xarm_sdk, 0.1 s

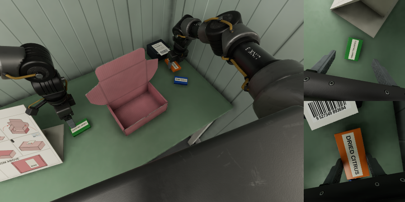R 697 -385 43, 17 2 -98, 12 -99 1, 55. L 492 216 127, -5 17 -99, 96 27 0, 88. Base. Head -20 58. Camera 116 -23 686, 50 -18 -85, -35 -94 0
right.set_servo_cartesian([696.7, -385.3, 43.2, 179.7, -10.1, 6.8])
right.set_gripper_position(424)
left.set_servo_cartesian([492.2, 215.8, 126.9, 179.9, -9.9, 105.6])
left.set_gripper_position(684)
base.move(0.0, 0.0, 0.0)
head.move(-20.3, 57.9)

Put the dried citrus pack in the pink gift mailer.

right.set_servo_cartesian([678.2, -387.1, 103.0, 179.9, -10.0, 6.9])
right.set_gripper_position(386)
left.set_servo_cartesian([491.2, 215.5, 127.7, 179.9, -9.9, 105.6])
head.move(-20.2, 57.9)
